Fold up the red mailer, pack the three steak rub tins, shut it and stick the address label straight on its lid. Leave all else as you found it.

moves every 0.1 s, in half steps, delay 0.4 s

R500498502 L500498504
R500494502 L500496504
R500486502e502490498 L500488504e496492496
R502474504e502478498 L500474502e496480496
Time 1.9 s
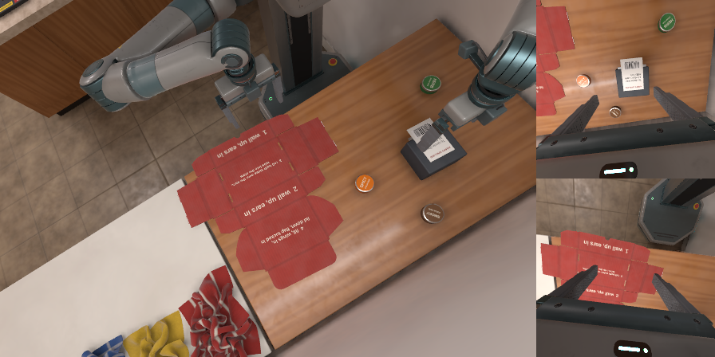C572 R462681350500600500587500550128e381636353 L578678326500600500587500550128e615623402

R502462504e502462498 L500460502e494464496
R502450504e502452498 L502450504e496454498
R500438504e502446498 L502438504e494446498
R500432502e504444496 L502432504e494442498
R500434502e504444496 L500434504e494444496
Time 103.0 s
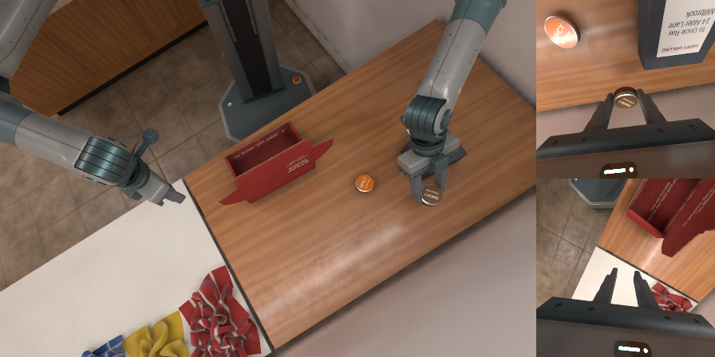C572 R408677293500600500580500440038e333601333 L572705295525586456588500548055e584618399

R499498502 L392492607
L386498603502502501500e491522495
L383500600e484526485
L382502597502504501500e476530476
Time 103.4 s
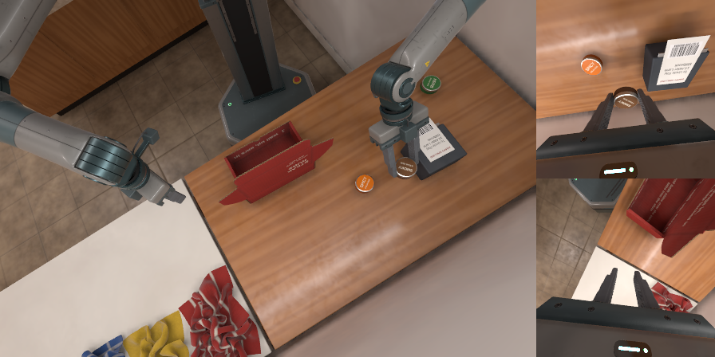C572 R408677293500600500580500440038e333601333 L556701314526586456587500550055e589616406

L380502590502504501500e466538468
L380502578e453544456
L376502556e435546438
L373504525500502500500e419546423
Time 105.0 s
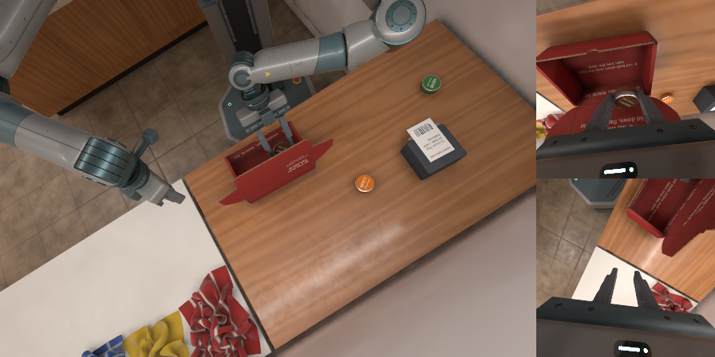C572 R408677293500600500580500440038e333601333 L474702326524587457588499548055e543636374

L491590468e471536512
L508598473
L512590481
L510574488499502502500
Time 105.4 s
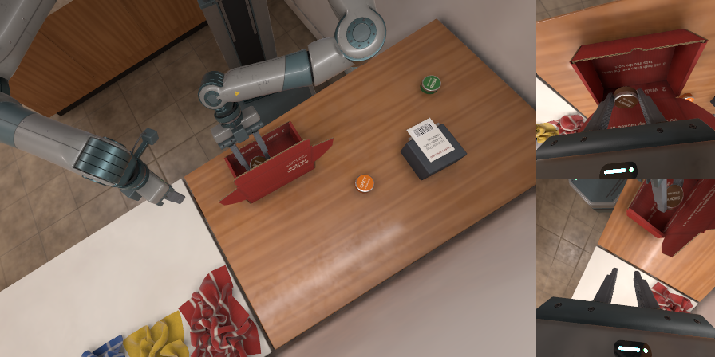C572 R408677293500600500580500440038e333601333 L458707318525587457588499548055e525638368

L506550495
L504526501
hold
hold
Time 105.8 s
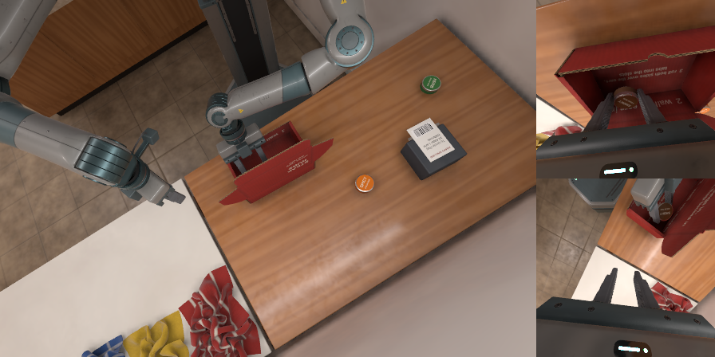C572 R408677293500600500580500440038e333601333 L458722314524587456588499547055e520644370

L503502503500500500525
hold
hold
hold
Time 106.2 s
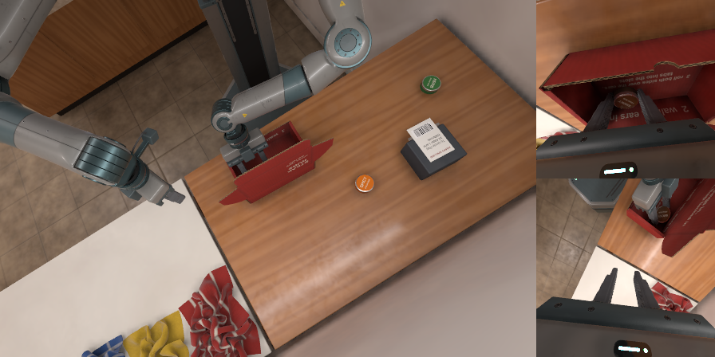C572 R408677293500600500580500440038e333601333 L458727313523587456588500547055e520647372

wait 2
L499494504
L493458515e502480488
L489416528e508464480
L493384537502500501500e520452477
L502384547504500501500e529454482
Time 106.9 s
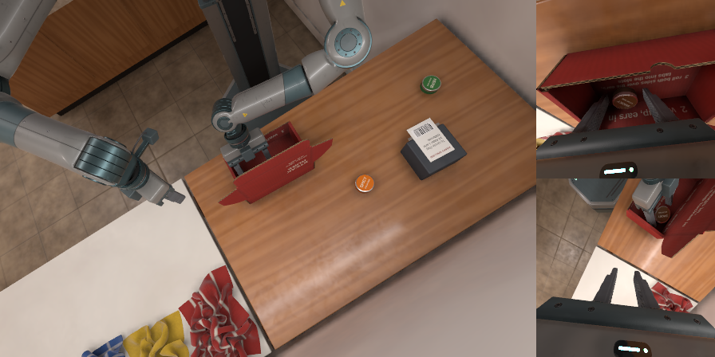C572 R408677293500600500580500440038e333601333 L459727313523587456588500547080e520647372

L529404547508500502500e550460493
L558428549511502505500e576466505
L591456551517502507500e606474522
L616476553522504509500e628478540
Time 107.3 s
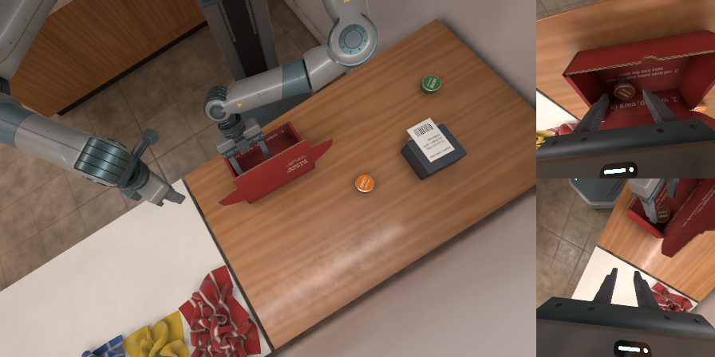C572 R408677293500600500580500440038e333601333 L457715317523587456588500547080e522643370

L630490555524504510500e638480553
L633496556526504512500e640476562
L635496557524504512500e637474572
L633496556524504512500e631466576
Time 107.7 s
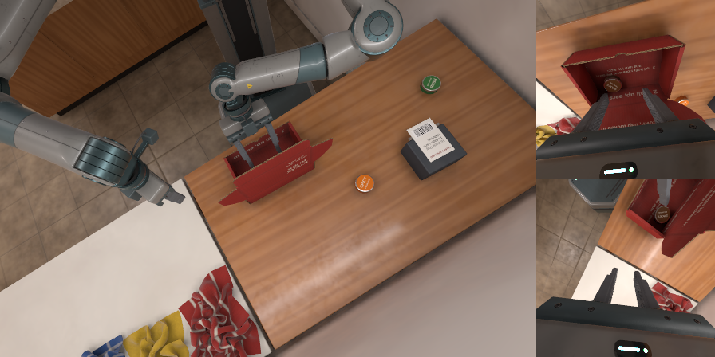C572 R408677293500600500580500440038e333601333 L466703325520590461589500546080e533637370

L633494556524504512500e623468584
L634496554524504512500e615464588
L635494552524504512500
L635496544524502512500
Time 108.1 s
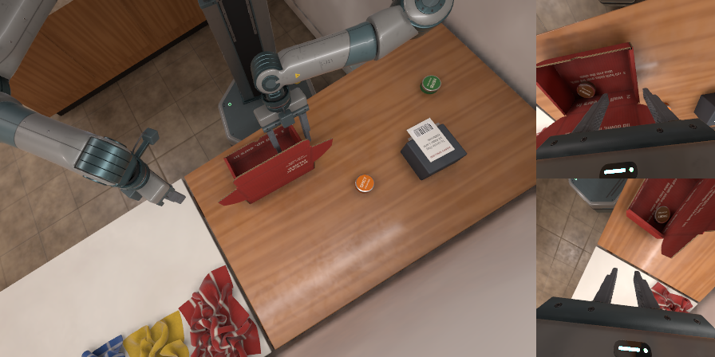C572 R408677293500600500580500440038e333601333 L488703333513596474590500543080e556634379

L631498517519494508500
L622500483513486506500
L602506442506482502500
L580510410502484501500
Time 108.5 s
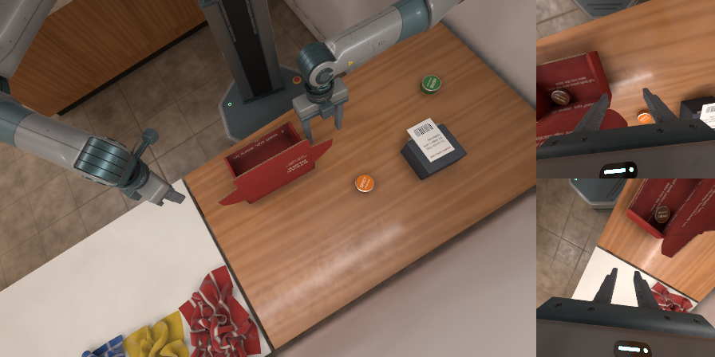C572 R408677293500600500580500440038e333601333 L510702342506599486591500541080e575628394

L554518385e463498449
L534522370e445500428
L522524362499502497500e428502415
L516522369498504499500e422506415
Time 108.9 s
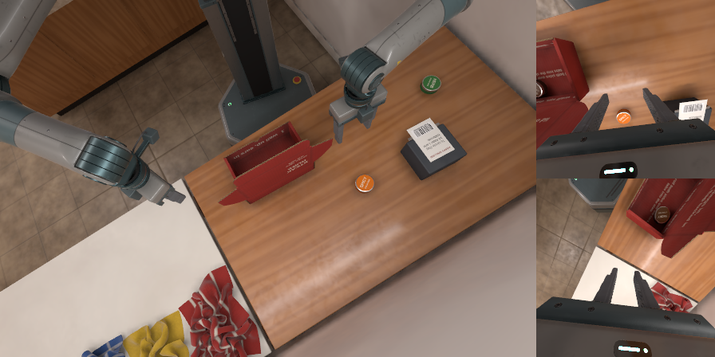C572 R408677293500600500580500440038e333601333 L529703338503600494588500547080e585624404

L510516407
L503508449
hold
hold
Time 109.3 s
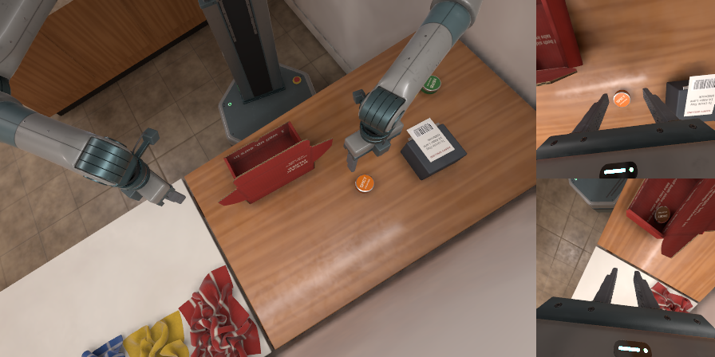C572 R408677293500600500580500440038e333601333 L535707317503600495587500549080e578624395

hold
L499498502
hold
hold
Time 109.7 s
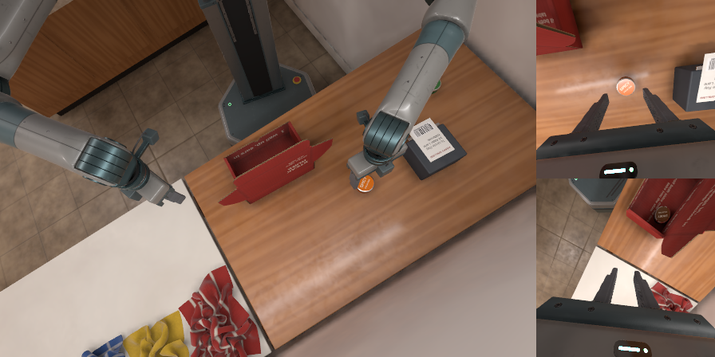C572 R408677293500600500580500440038e333601333 L536708308503600494588500548080e571624387

L501496503
L501496503
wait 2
L502534501
L502566501501502498500
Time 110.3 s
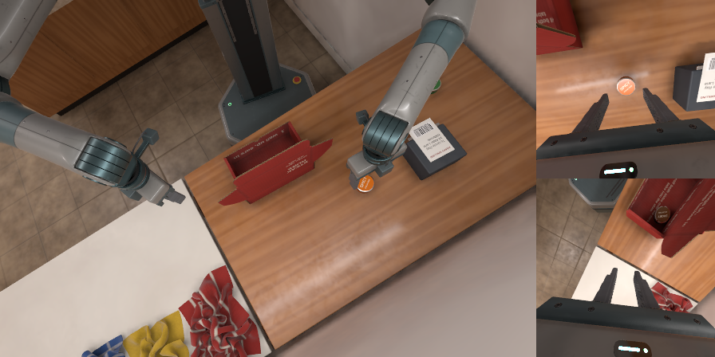C572 R408677293500600500580500440038e333601333 L536708308503600494588500548080e571624387

L501588503
L500584500
L502572501
L499562502
L501540503
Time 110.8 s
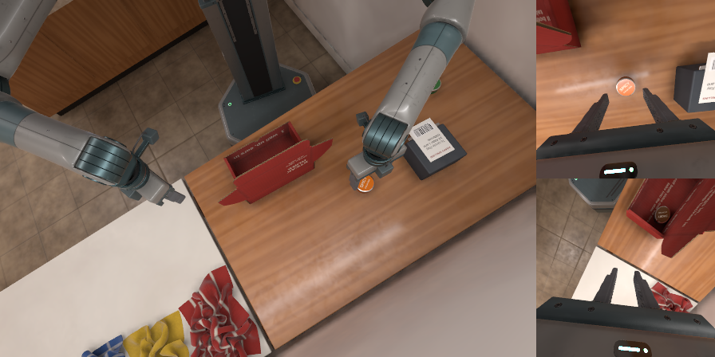C572 R408677293500600500580500440038e333601333 L536712308503600494588500548080e570626387

hold
L501504503
hold
hold
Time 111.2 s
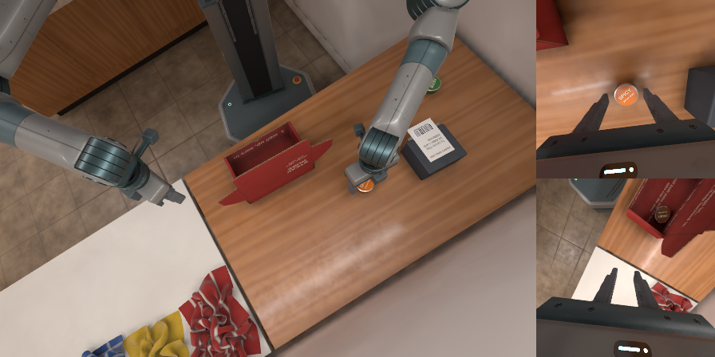C572 R408677293500600500580500440038e333601333 L536725307504600495588499547080e565633387

hold
hold
hold
L501498504
hold
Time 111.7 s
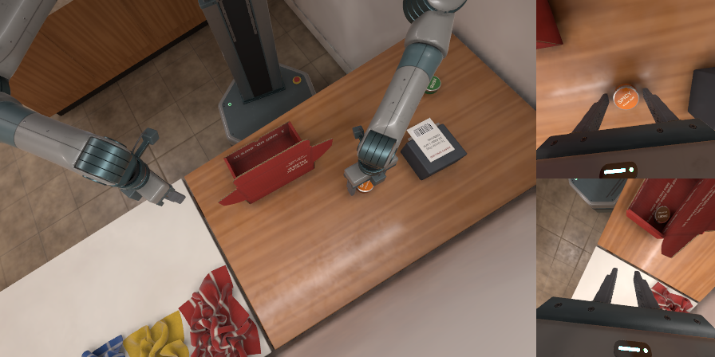C572 R408677293500600500580500440038e333601333 L536728307504600494588499547080e565635387

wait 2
L501498503500500500495
hold
L499498502500500500495
L499498502500500500495
L499498502500500500495
L501498503500500500495
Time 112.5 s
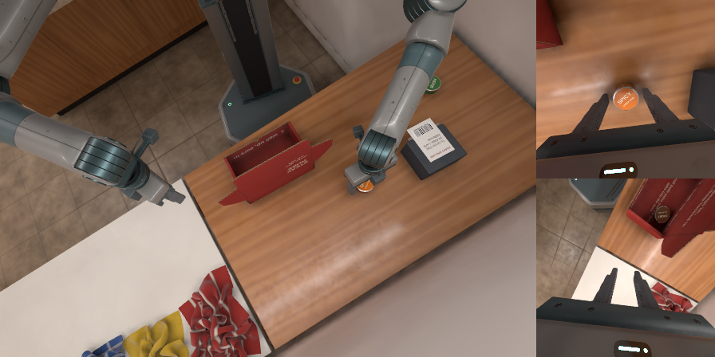C572 R408677293500600500580500440038e333601333 L536728308504600494588499547078e565635387

L501498503499500502495
L499498502499500502495
L499498502500500500495
L499498502498500499495
